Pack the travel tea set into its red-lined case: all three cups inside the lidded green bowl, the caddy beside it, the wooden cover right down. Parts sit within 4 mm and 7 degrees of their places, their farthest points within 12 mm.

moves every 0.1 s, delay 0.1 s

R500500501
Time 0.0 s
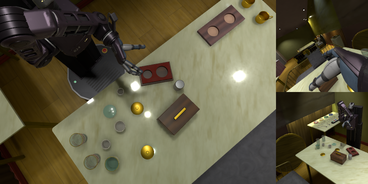C579 R505656308594532488488496401081t513490603i518589604m503590605r489590602l476588586e422605310

Rm500499500
Ri498500500m500484499r500491501l500498501
Ri496500500m500463488r500464495l502480506
Ri496500500m501452468r502446473l505455497
Ri497500500m502464463r502456456l506448473
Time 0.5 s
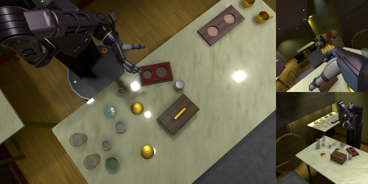C579 R505656308594532488488496401069t513490603i514589604m504553593r489554597l478567591e422605310

Rm502483472l504466460
Rm501496488
Rm500499494l500500487
Rm500500496r500500498l501500498
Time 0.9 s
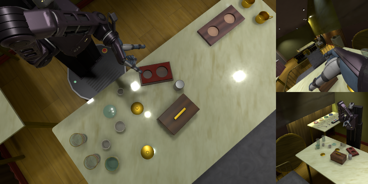C579 R505656308594532488488496401061t513489603i513589604m505537566r491533560l482532553e422605310

R501498500r500500498l500500498
R501493500e500493500
R500486501r500500498e501485500
R500479501e500479500
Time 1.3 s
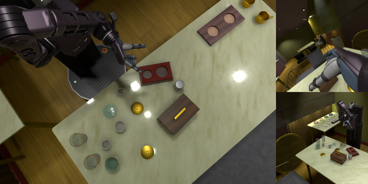C579 R505654308594532488488496401061t513489603i513589604m505537563r491533558l482532551e422604310

R500474501e497477499
R500474500r500500499e497477499
R500475501e499478500
R501478501e500478500
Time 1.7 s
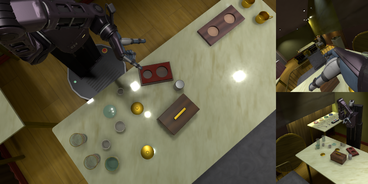C579 R505642308594532488488496401061t513489603i513589604m505537563r491533556l482532550e421593310

R501479501e501478500
R500479501e500478500
R500479501e500478500
R500479500e500478500
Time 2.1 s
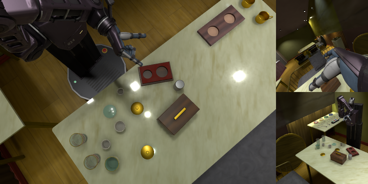C579 R505633308594532488488496401061t513489603i513589604m505537563r491533556l482532550e421583310

R501479500e501478500
R501479501e501478500
R500482501e502479501
R500487501e504482501
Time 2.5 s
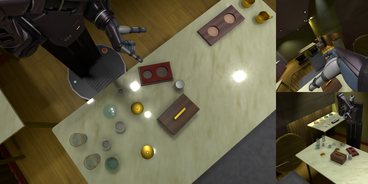C579 R505626308594532488488496401061t513489603i513589604m505537563r491533556l482532550e421577310

hold
hold
hold
hold
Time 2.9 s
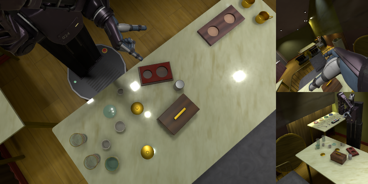C579 R505624308594533488488496401061t513489603i513589604m505537563r491533556l482532550e423572310

hold
hold
R501503502502500501500
R502513504507499503500
R502526508515498506500
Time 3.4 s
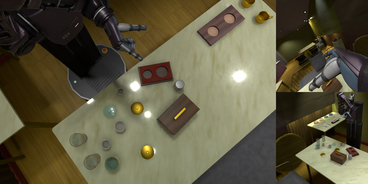C579 R505625309593534488488499401061t513489603i513589604m505537563r491533556l482532550e423573309

R501539514523497509500
R499550522530497512500
R496556530536498515500
R491557539542499518500e527532459
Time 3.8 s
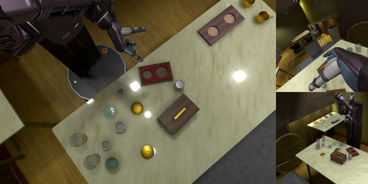C579 R505639314589545503490526404061t513489603i513589604m505537563r491533556l482532550e429577301

R485552547547500519500e527540455
R480543552549502520500e524546455
R478532554550504521500e521550458
R477519553550505522500e518554461
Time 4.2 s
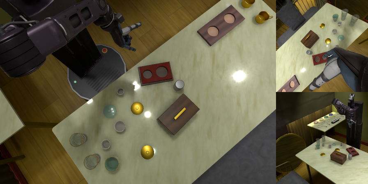C579 R498663337574554540472579445061t513489603i513589604m505537563r491533556l482532550e442597281

R479507548548506522500e513556464
R482497540545507521500e509555470
R486491532539508519500e505550476
R490488524533507517500e502545481
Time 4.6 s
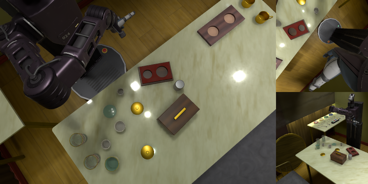C579 R490665354566542563447585499061t513489603i513589604m505537563r491533556l482532550e446614271

R494488516527506514500e500539486
R497489510519504510500e499528490
R499493506511502506500
R500497503505501502500
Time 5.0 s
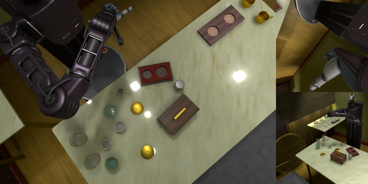C579 R487660362565528571433565535061t513489603i513589604m505537563r491533556l482532550e446629265

R500500502
hold
hold
hold
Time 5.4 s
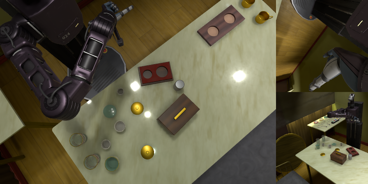C579 R487659362565526571432562539061t513489603i513589604m505537563r491533556l482532550e446631264

hold
hold
R500500502
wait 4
R500498502502501501500
R499496504506502504500
R499493505510503506500
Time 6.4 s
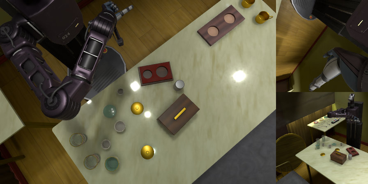C579 R487659362565526571432562540061t513489603i513589604m505537563r491533556l482532550e446631264

R500490505515504509500
R501486504520505511500
R502483501524507514500
R505481498528509517500
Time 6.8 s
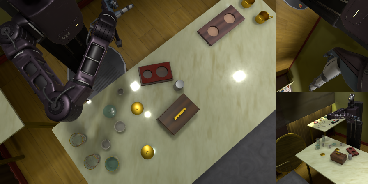C579 R487654364567518572428539557061t513489603i513589604m505537563r491533556l482532550e444643262

R508479493531510520500
R512479486534511522500
R516482477537513525500
R519487468538514527500
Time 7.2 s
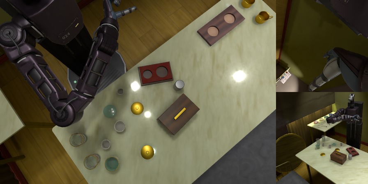C579 R490646361573508568432494573061t513489603i513589604m505537563r491533556l482532550e441657260

R522494459540515529500
R524504452541516530500
R524517445542517532500
R521531440541517534500
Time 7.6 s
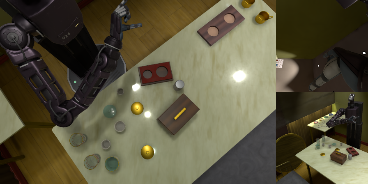C579 R501644340585507553469425558061t513489603i513589604m505537563r491533556l482532550e424685263

R516544439540517534500
R510556440539517534500
R502567443539517535500
R492573449537517534500e448527525
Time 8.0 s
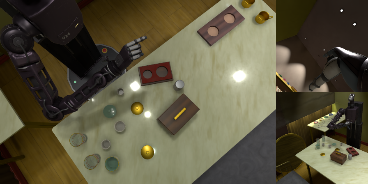C579 R507660317588521542517402514061t513489603i513589604m505537563r491533556l482532550e409698268

R483578456535516534500e448522527
R475580464532515532500
R469577473529514530500
R465573479527513529500
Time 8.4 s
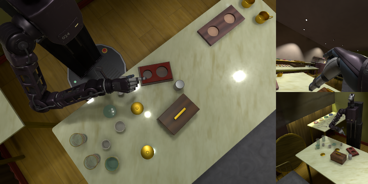C579 R498696297580545539559432456061t513489603i513589604m505537563r491533556l482532550e383708281

R462565486524512526500e461501519
R462556492520510523500e465500520
R463548496517508520500
R468539499514507517500
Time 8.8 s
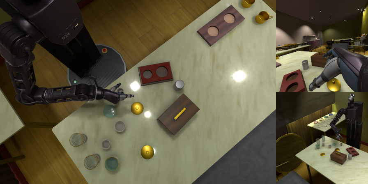C579 R484720291570557544567471432061t513489603i513589604m505537563r491533556l482532550e371708286

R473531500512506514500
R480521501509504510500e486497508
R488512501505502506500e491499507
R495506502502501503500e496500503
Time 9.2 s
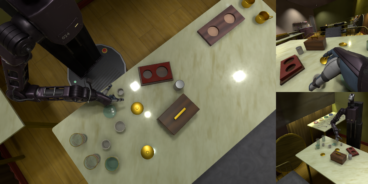C579 R472734291562561549564497423061t513489603i513589604m505537563r491533556l482532550e363706290

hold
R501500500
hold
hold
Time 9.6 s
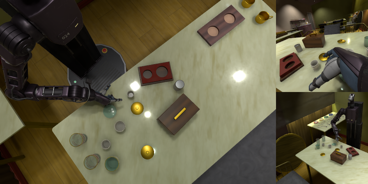C579 R470735291561562550563500422061t513489603i513589604m505537563r491533556l482532550e362706291

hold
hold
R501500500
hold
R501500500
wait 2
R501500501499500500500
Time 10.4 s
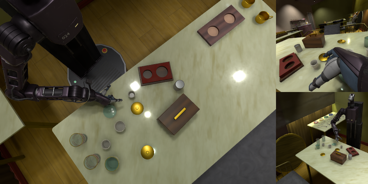C579 R470735291561562550563500423061t513489603i513589604m505537563r491533556l482532550e362706290

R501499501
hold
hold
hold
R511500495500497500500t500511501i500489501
